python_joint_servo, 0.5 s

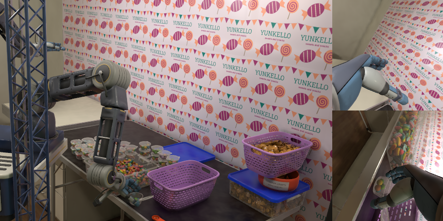R joints 109 64 -25 110 -94 -78 -51, 68 -552 19, 18 -67 -72, 97 26 0, 64, tips 13 1 105, 18 78 105, 3 77 105, -10 78 102. L joints -9 4 11 136 -1 -48 85, 668 -65 464, 54 -84 -8, -84 -54 -5, 81, tips 13 10 103, 18 -89 104, 3 -89 105, -11 -90 102. Torso joints 485. Camera -1113 -718 688, 96 6 -27, 8 -99 7
right.servo_j([1.897, 1.123, -0.435, 1.920, -1.638, -1.358, -0.892])
right.gripper.move(0.064)
right.move_thumb(0.013, 0.001, 0.105)
right.move_index(0.018, 0.078, 0.105)
right.move_middle(0.003, 0.077, 0.105)
right.move_ring(-0.010, 0.078, 0.102)
left.servo_j([-0.157, 0.064, 0.187, 2.381, -0.016, -0.842, 1.479])
left.gripper.move(0.081)
left.move_thumb(0.013, 0.010, 0.103)
left.move_index(0.018, -0.089, 0.104)
left.move_middle(0.003, -0.089, 0.105)
left.move_ring(-0.011, -0.090, 0.102)
torso.move(0.485)

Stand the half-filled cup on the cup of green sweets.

right.servo_j([1.897, 1.125, -0.433, 1.923, -1.635, -1.357, -0.897])
right.gripper.move(0.050)
right.move_thumb(0.014, 0.009, 0.105)
right.move_index(0.018, 0.073, 0.105)
right.move_middle(0.003, 0.072, 0.104)
right.move_ring(-0.011, 0.078, 0.102)
